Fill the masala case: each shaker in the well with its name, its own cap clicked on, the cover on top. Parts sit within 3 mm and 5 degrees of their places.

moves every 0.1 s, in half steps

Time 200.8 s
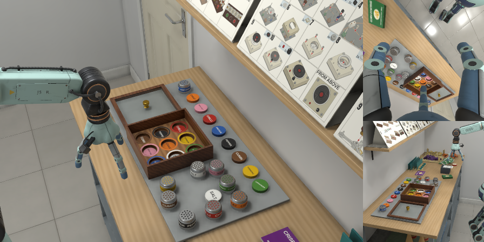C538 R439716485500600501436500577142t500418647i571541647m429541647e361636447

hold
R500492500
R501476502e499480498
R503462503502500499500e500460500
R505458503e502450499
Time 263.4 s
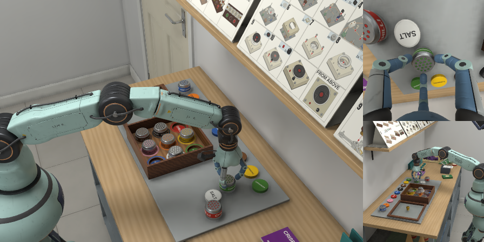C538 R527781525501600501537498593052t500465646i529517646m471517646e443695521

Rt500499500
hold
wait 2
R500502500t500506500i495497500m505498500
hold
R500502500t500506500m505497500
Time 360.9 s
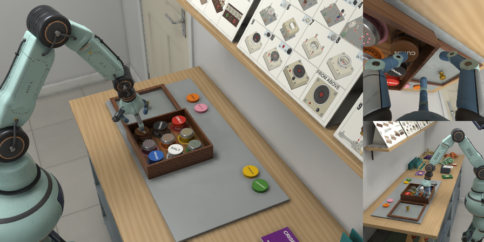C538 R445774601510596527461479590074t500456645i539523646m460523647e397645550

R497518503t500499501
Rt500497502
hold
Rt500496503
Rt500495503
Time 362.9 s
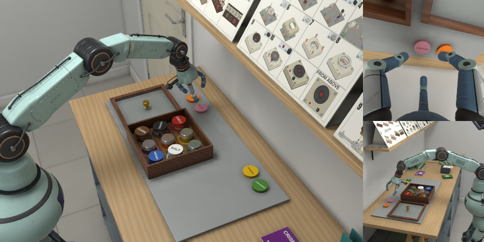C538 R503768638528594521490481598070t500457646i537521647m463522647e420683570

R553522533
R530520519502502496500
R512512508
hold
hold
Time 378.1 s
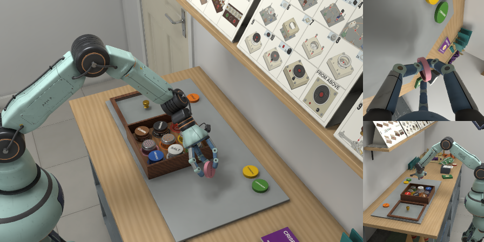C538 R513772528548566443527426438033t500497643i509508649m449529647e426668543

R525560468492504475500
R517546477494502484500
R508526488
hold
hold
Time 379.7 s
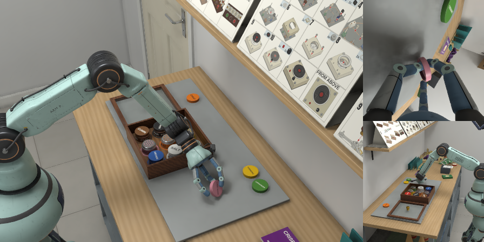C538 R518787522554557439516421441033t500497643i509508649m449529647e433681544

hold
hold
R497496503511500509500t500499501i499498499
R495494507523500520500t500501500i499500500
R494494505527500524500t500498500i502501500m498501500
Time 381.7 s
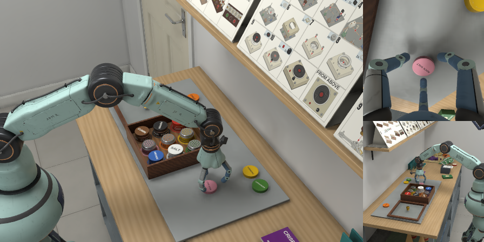C538 R514787529501600501544500410070t500460646i535520647m458524646e437680524

Rm507496500
hold
R499500498500498500500
R494502490502490499500
R487504479502482499500
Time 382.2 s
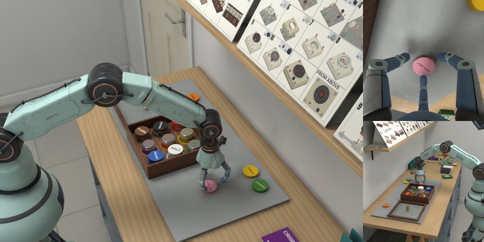C538 R513787528501600501547500412065t500460646i535520647m464520646e437679524

R489508481500480497500
R494514490499484498500
R497514497500490500500
R499510498
R502504499500500500500
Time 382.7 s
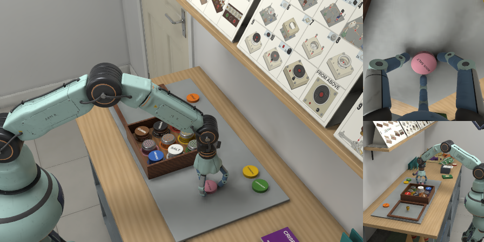C538 R511790526502600501558500418065t500460646i535520647m464520646e437679522

R500500500
hold
hold
R500502500t500504500i496497500m504498500
hold
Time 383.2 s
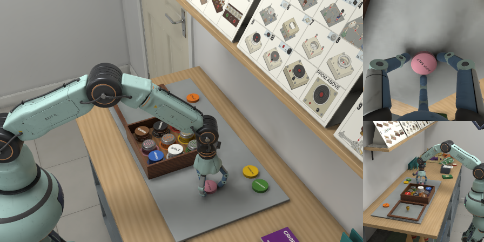C538 R511790525502600501557500418061t500462646i534519647m466519646e437679522

R500502500t500504500i495497500m504498500
Rt500504500i495498500m504498500
Rt500504500i495498500m504498500
Rt500499500i499500500m504498500
Rt500503499i495497498m504497499
Rt500510497i487492495m512493496
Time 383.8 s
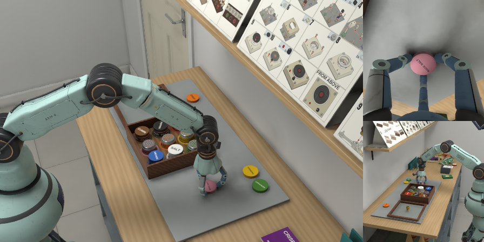C538 R511790525502600501557500418054t500464646i530517647m470517647e437679522

Rt500516495i481489492m518490493
Rt500516495i481489492m519490492
hold
hold
R500476500m518490493
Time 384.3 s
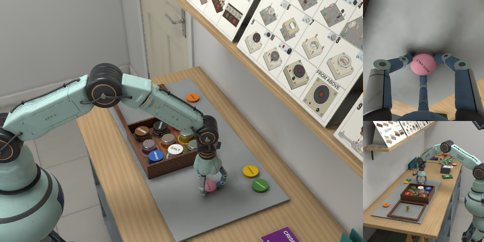C538 R511790525502600501557500418050t500466646i529517646m471516646e437679522

R500450500
R497424503
R491414508
R466426527500494500500
R440448550498486501500
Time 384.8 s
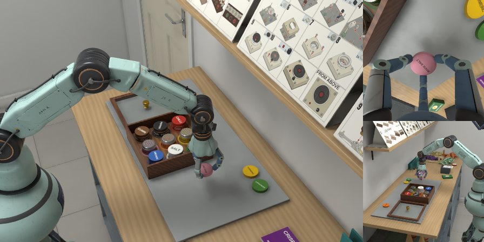C538 R506771530503600501560499420050t500466646i529517646m471516646e429667523

R426472564498480501500
R423492570501478502500
R419500571501476502500
R419500571498474501500
R420500570498474501500
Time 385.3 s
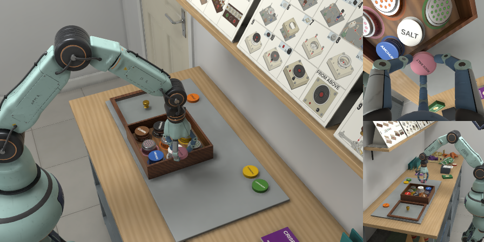C538 R484768549503600501576498435050t500466646i529517646m471516646e416653532

R420502570501474502500
R422502568501476502500
R420500570500476500500
R425502566500480500500
R431508560501484502500i481488493m518491493
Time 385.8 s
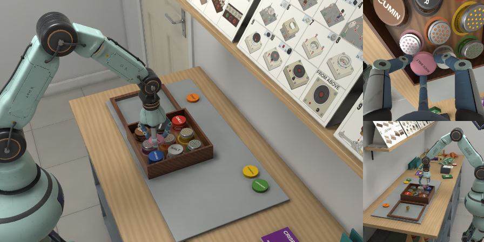C538 R465769566503600501588498452050t500466646i529517646m471516646e405646540

R447516546500488503500
R467518529
R483512514501498502500
hold
hold
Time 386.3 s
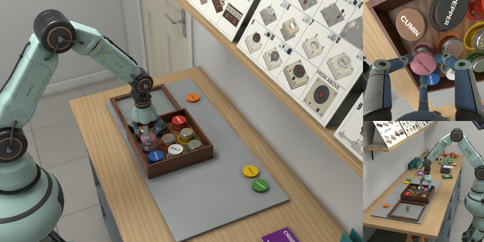C538 R457772573502600501590499457050t500466646i529516646m471517646e403645543

hold
hold
R499516498501500502500
R500532497503500503500
R500530497
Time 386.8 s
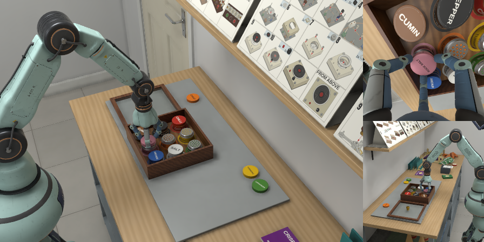C538 R457776573500600502590501457050t500466646i529516646m471517646e405647544

R502520499
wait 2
R500500500
hold
R500502500
R500508500
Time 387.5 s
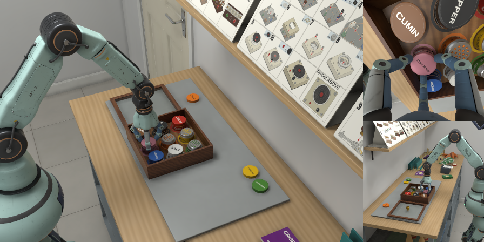C538 R457778573501600503590501457050t500466646i529516646m471517646e406648544

R500514500
R500516500
R500518500
hold
R500514500
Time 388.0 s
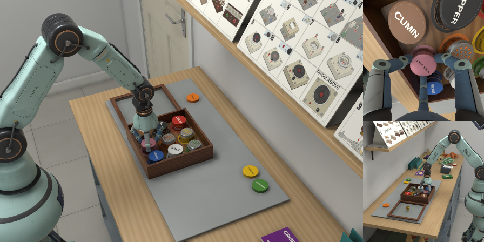C538 R456780573501600503590501457050t500467646i529516646m471517645e407649545

hold
hold
R502508499t500511497i485492495m514492496
R502502499t500504499i495497499m505497499
R500500500t500499500i501500500m499501500
R500496500t500497500i502502500m498502500
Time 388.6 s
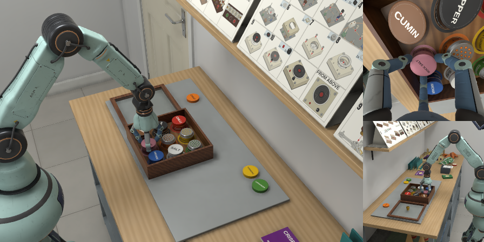C538 R456780573500600503590501457053t500465646i530516646m470517646e407649545

R501478502t500496500i503502500m497502500
R505456509
R517446535504494499500i503502500m498501500
R532452565507490496500t500499500m498501500
R542470585510486494500t500499501m498501501
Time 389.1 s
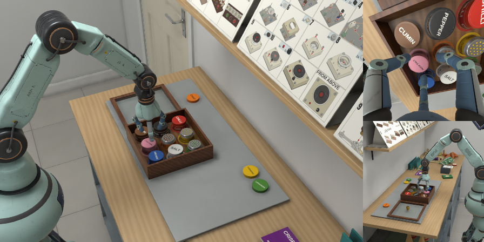C538 R460769580502600506592501460061t500461646i534519646m467520646e404647545

R546488592513484494500t500499501
R546496595516482491500
R547498597518480490500t500499500m499500500
R549498595518478487500
R549500595518478487500
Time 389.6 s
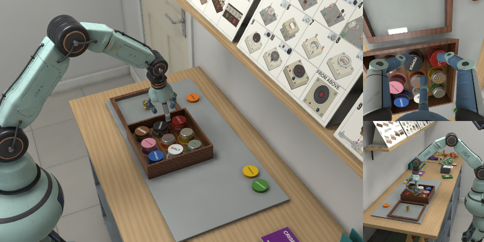C538 R473767607508598519597497477064t500460647i535520646m465520647e409655554

R547500597519478486500
R547500597518478484500
R549500598517478483500
R550500597517478483500
R549500595517480483500
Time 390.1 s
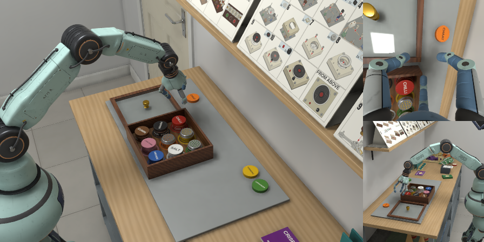C538 R486767633515592536599485497064t500460647i535520646m465520647e415669563

R549500595515484484500
R547502594512486487500
R544508587511488488500
R534516566508492491500
R523522541506496495500
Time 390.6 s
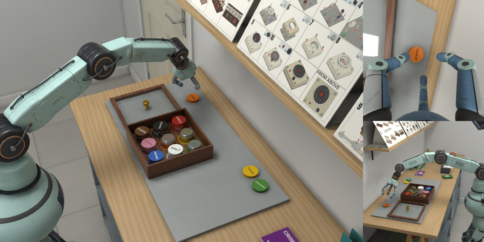C538 R498768657519587546597475507064t500460647i535520646m465520647e421691573

R511514519
hold
R501500502
hold
hold
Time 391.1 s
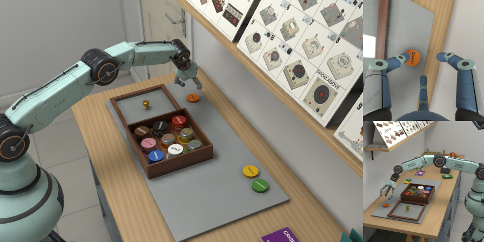C538 R499770659520586548596474507064t500460647i535520646m465520647e422695575

hold
R505520509t500497500i503502500m497501500
R509542519
R508562522m498501500
R507568518
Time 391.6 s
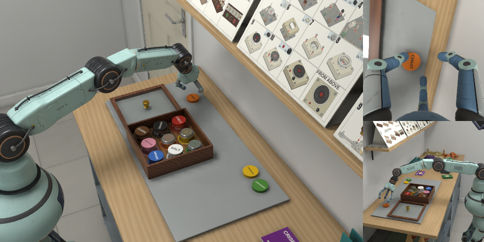C538 R500776662520586548596474507069t500457647i537521646m463521646e423707577

R504560510
R501542504
R500524500499500498500
R500510500
hold
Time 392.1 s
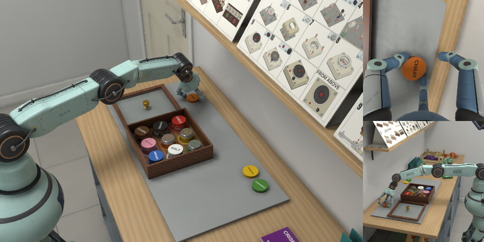C538 R501788663520586547596474508070t500457646i537521646m463521646e424718578

hold
hold
R501502502
hold
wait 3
Rm507496501
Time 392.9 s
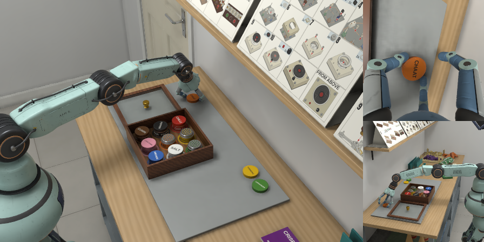C538 R501788664520586547596474508070t500457646i537521646m463521646e424719578

Rt500506500
Rt500509500m508496501
Rt500512500m508495500
Rt500511500m508494500
Rm508491499
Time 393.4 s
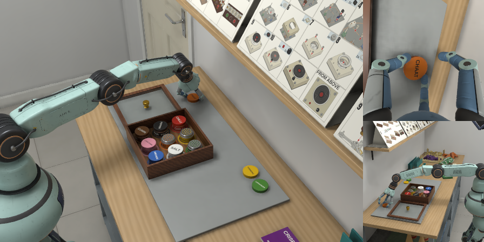C538 R501788664520586547596474508064t500462647i537521646m468522649e424719578

Rt500507498
Rt500505497
Rt500503495
R500500500t500502495
Rt500502496
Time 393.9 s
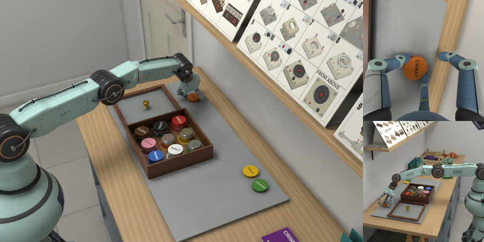C538 R501788663520586547596474508063t500460644i537521646m470521649e424718578

hold
R500496500
R500478500
R500454500
R499428498
